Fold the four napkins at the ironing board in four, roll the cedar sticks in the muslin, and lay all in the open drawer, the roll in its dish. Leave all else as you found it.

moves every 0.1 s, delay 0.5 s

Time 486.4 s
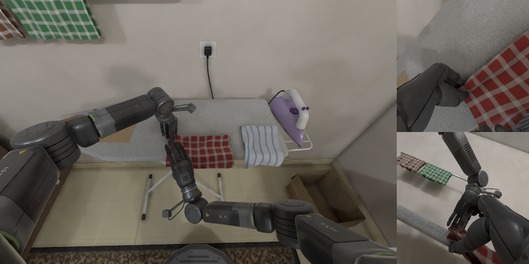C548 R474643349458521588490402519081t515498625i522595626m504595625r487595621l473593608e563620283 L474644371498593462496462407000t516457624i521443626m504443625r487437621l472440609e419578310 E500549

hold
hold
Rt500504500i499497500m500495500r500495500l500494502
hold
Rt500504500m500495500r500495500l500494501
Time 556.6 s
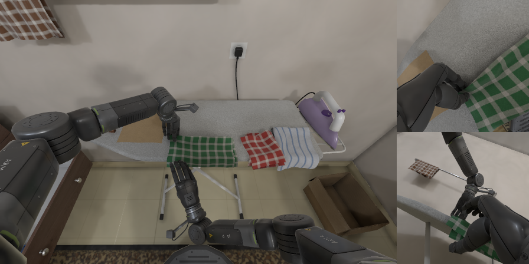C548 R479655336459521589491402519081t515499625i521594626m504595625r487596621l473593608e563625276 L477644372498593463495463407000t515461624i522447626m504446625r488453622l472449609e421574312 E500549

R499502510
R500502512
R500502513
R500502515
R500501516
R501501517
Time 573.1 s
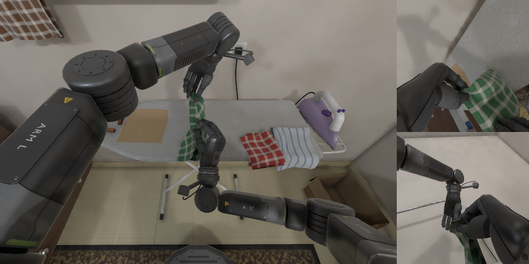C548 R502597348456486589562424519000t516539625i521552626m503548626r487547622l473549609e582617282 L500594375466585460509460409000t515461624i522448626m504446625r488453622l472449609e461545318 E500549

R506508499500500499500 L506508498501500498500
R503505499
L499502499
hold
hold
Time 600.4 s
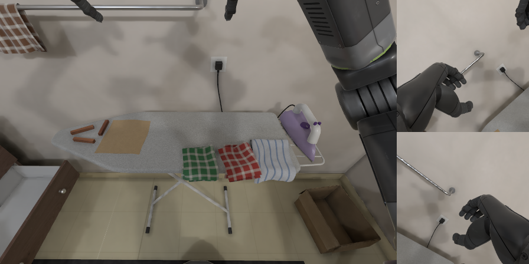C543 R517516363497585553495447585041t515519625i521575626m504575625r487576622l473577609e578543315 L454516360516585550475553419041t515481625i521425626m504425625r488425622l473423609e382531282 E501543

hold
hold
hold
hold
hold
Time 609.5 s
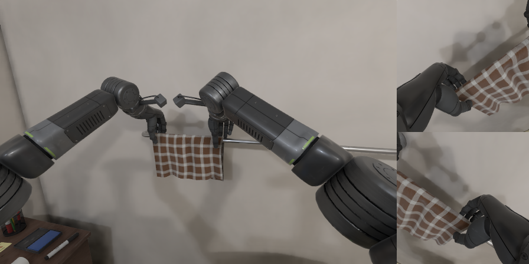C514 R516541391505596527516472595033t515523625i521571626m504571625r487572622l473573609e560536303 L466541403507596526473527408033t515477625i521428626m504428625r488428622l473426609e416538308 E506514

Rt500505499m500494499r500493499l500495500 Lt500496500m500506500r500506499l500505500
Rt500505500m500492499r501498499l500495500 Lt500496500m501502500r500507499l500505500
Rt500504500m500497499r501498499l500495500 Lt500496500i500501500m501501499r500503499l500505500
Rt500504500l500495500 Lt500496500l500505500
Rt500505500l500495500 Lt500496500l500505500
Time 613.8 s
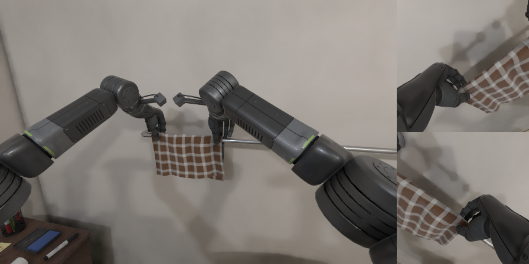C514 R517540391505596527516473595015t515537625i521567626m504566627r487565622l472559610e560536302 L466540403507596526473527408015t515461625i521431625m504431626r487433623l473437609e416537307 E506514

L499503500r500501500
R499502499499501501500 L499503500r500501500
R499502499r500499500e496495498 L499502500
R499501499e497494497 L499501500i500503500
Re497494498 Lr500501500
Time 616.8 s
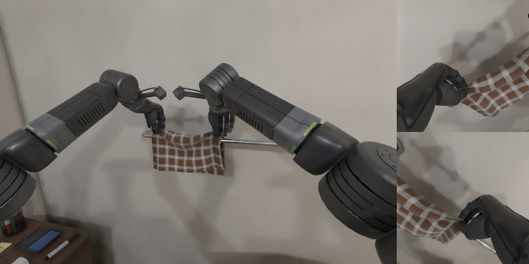C514 R516536392505596527517473595000t516546622i521561624m504560625r487557622l472559610e558530301 L466536403508596526474527407000t516451623i521437625m504436624r488440622l473437609e419535309 E506514

R499495496e493494497 L498495497
R499495496e493494497 L498495497501500500500
R499495497e492497497 L497495497
R500495497e493497498 L497495497
R499496497 L498497497
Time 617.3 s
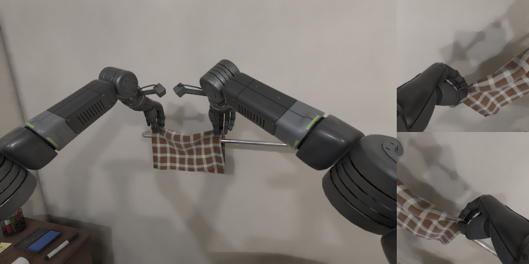C514 R517534391504596527517473595000t516546622i521561624m504560625r487557622l472559610e558527299 L466534403508596526474527407000t516451622i521437625m504436624r488440622l473437609e420534308 E506514

R499498497 L499498497
R499500497
hold
hold
hold
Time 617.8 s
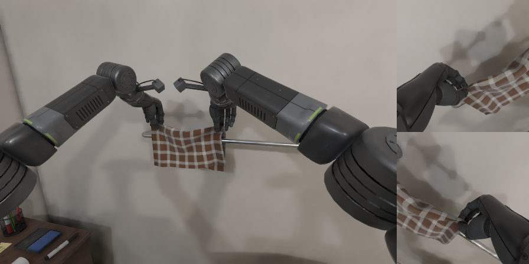C514 R517531391504596527517473595000t516546622i521561624m504560625r487557622l472559610e558524298 L465531403508596527474528408000t516451622i521437625m504436624r488440622l473437609e420533308 E506514

hold
hold
L498501498
hold
hold
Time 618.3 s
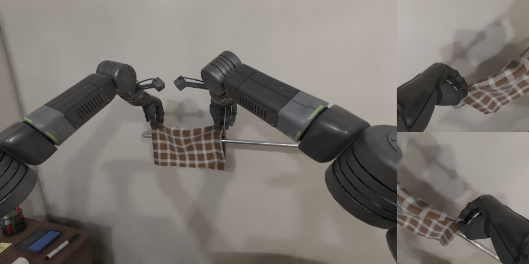C514 R517530390505596527517473595000t516546622i521561624m504560625r487557622l472559610e557524298 L465530403508596527474528408000t516451622i521437625m504436624r488440622l473437609e421532308 E506514

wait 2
R498496494501500499500 L497496495
R498490491 L496490491501500500500
R497484485502500499500 L494484486502501500500
R496484481503501499500 L493483481502501500500
R495488476503500499500 L492487475502501499500e485495491
R495496472503499499500 L492495471503500499500e477499489
R494501469503498500500 L492501467503499499500
R493503467503498500500 L493503465503499499500
R494503467502498500500 L493504464502499499500
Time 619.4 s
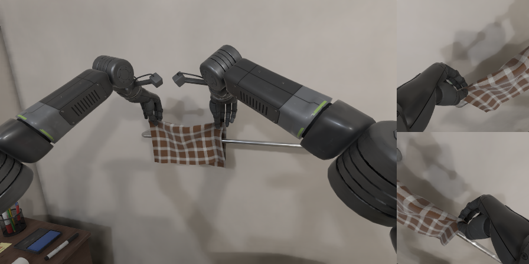C514 R517527388505596528517471594000t516546622i521561624m504560625r487557622l472559610e558522296 L464527400508596528473529408000t516451622i521437625m504436624r488440622l473437609e419531307 E506514

R494504467502498499500e517496494 L493505464502499499500
R495505470502498499500e514496494 L494505466501499499500
R496507472501498499500e512498495 L495506468501499499500
R497511475499498500500e511501497 L496511470499498500500
R498515476498498500500 L497515472498498500500
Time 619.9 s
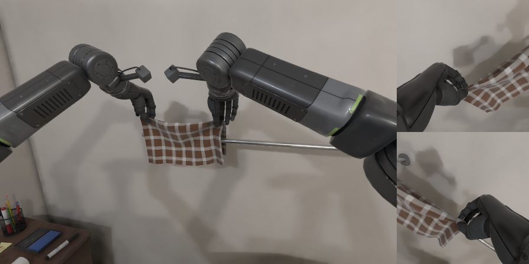C514 R515523375506594534515465593000t516546622i521561624m504560625r487557622l472559610e569519294 L461523387509594533474534410000t516451622i521437625m504436624r488440622l473437609e406532300 E506514

R499520477497498500500 L498520473497498500500
R500524477497498500500 L499524473498498500500
R500528478497498500500 L499528473498497501500
R501530479498498500500 L500531475498497501500e490506492
R501531482498498500500 L501532478497498500500
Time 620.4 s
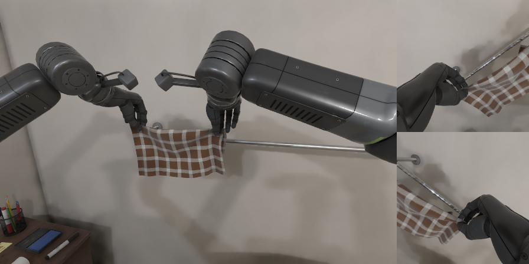C514 R513526361505593537512463592000t516546622i521561624m504560625r487557622l472559610e577518292 L459526371509593536477537410000t516451622i521437625m504436624r488440622l473437609e394535294 E506514

R502532484498498500500 L502531480497498500500
R503531487497499500500 L502530484497498500500
R503530489496499500500e511511501 L503530488497499501500
R504529492496499500500e510510501 L502530490496499501500
R503530492495499500500e509512502 L503530490495499501500
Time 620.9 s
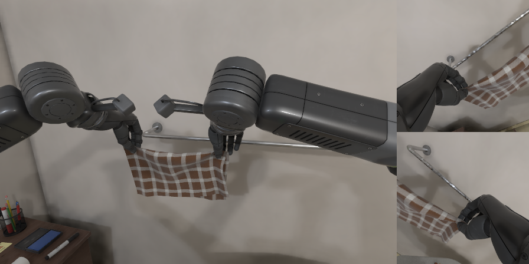C514 R514538350504594534509466594000t516546622i521561624m504560625r487557622l472559610e584522292 L459538358506594533481534408000t516451622i521437625m504436624r488440622l473437609e387540289 E506514

R503530493495499500500e508513503 L503530491495499501500
R503531493495499500500e508513502 L503531492495499501500
R504531494495499500500 L503531492495500500500
R504532494495499500500 L504533492495500500500
R504532494495500500500 L504533493495499501500
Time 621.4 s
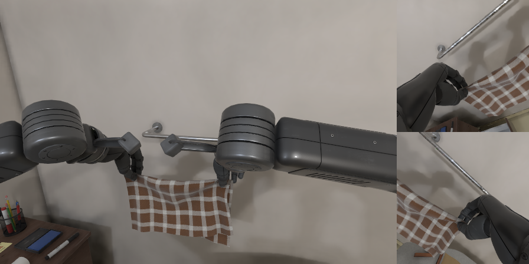C514 R516554344503596529506471595000t516546622i521561624m504560625r487557622l472559610e590529293 L461553350505596528483529406000t516451622i521437625m504436624r488440622l473437609e384544287 E506514

R504533494495500501500 L504534494495499501500
R504535495495499501500 L504534495495499501500e503506506
R504535496495499500500 L504535495496499501500
R504533497496499500500 L504533495496499501500
R503529497496500500500 L503530496496500500500
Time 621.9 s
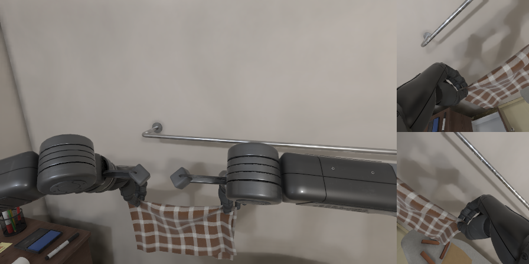C514 R519569341502598521505479598000t516546622i521561624m504560625r487557622l472559610e594536294 L463569346503598520484520403000t516451622i521437625m504436624r488440622l473437609e384548288 E506514

R502523498497500500500e504509500 L502523498497500500500
R501518498498500500500 L501518498498500500500
R501510498 L500510498
hold
hold
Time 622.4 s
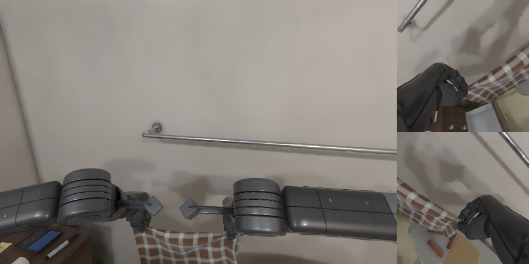C514 R521586339501599512504488599000t516546622i521561624m504560625r487557622l472559610e598545295 L466586344501599512486512402000t516451622i521437625m504436624r488440622l473437609e385553291 E506514

R498500499
hold
hold
hold
R499500500 L499501500
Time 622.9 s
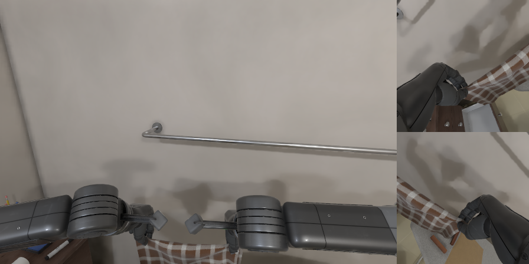C514 R522594338500600509504491600000t516546622i521561624m504560625r487557622l472559610e599549295 L467593343501600508485509401000t516451622i521437625m504436624r488440622l473437609e386555292 E506514

hold
hold
hold
E500501
E497516
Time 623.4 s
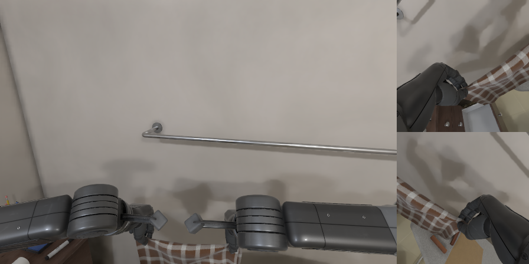C514 R522594338500600509504491600000t516546622i521561624m504560625r487557622l472559610e599549295 L467593343501600509485509401000t516451622i521437625m504436624r488440622l473437609e386555292 E506514

E492545
E487579
E483604
E482611
E484597
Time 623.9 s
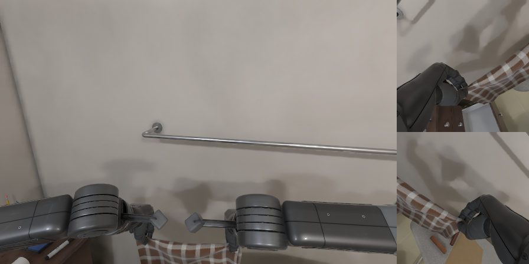C514 R522594339500600509504491600000t516546622i521561624m504560625r487557622l472559610e599549295 L467593343501600509485509401000t516451622i521437625m504436624r488440622l473437609e386555292 E506514

E489565
hold
hold
hold
hold
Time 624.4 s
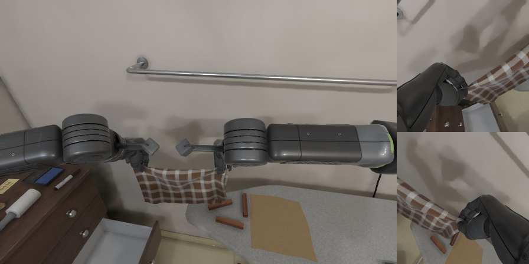C536 R515586342500600509498491600000t516546622i521561624m504560625r487557622l472559610e595541304 L460586343500600509492509401000t516451622i521437625m504436624r488440622l473437609e382548287 E502536

hold
hold
hold
B498496499
B495489497
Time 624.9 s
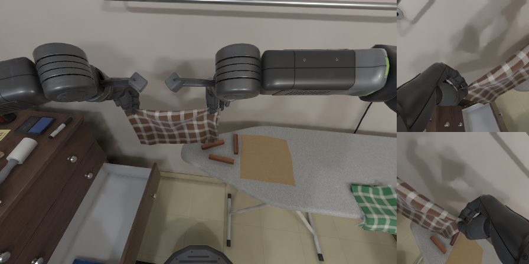C549 R511582345500600509494491599000t516546622i521561624m504560625r487557622l472559610e592537310 L455582344500600509496509400000t516451622i521437625m504436624r488440622l473437609e380544285 E500549

B490479495
B486471494
B481462492
B479455490
B476448489
B474443488
B471439487
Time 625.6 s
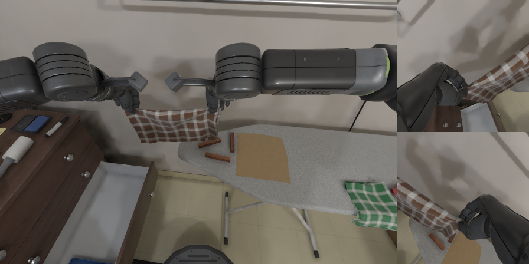C549 R512582345500600509494491599000t516546622i521561624m504560625r487557622l472559610e593537311 L456582344501600508496508400000t516451622i521437625m504436624r488440622l473437609e381544285 E500549

B469436485
B468436485
B468435485
B469437485
B470439486
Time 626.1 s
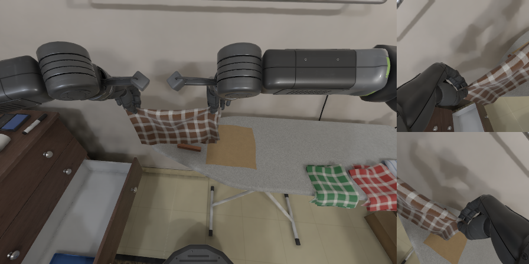C549 R512582346500600509494491599000t516546622i521561624m504560625r487557622l472559610e590537312 L456582345500600508496508400000t516451622i521437625m504436624r488440622l473437609e378544287 E500549

B471442487
B473446488
B476452489
B480459490
B484466492
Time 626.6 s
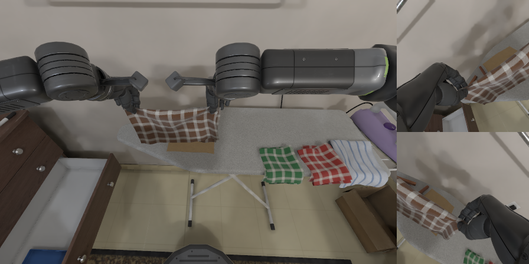C548 R511582346499600509494491599000t516546622i521561624m504560625r487557622l472559610e589537313 L455581345500600509496509400000t516451622i521437625m504436624r488440622l473437609e377544287 E500549

B488475494
B492484496
B497493498
hold
hold
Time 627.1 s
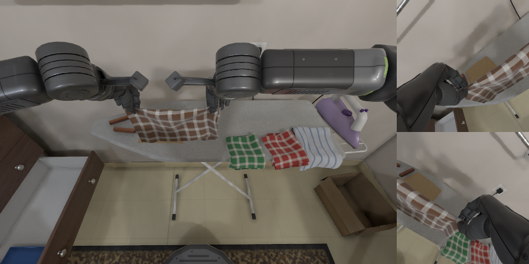C548 R511582347499600509494491599000t516546622i521561624m504560625r487557622l472559610e589537313 L455581346500600509496509400000t516451622i521437625m504436624r488440622l473437609e378544287 E500549

hold
hold
hold
hold
hold
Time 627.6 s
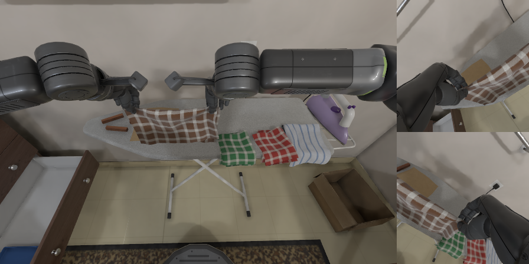C548 R511582346500600509494491599000t516546622i521561624m504560625r487557622l472559610e592537311 L455582346500600509496509400000t516451622i521437625m504436624r488440622l473437609e381544286 E500549

hold
hold
hold
hold
hold
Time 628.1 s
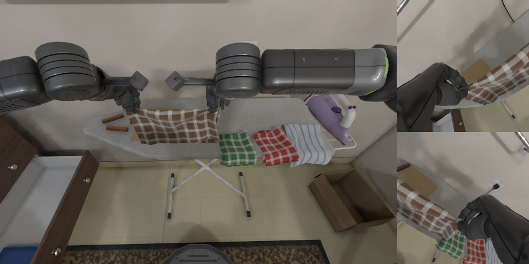C548 R511582346500600509494491599000t516546622i521561624m504560625r487557622l472559610e593537311 L456582345500600509496509400000t516451622i521437625m504436624r488440622l473437609e381544286 E500549

hold
hold
hold
hold
R501502499e500505501 L501501499e501504501
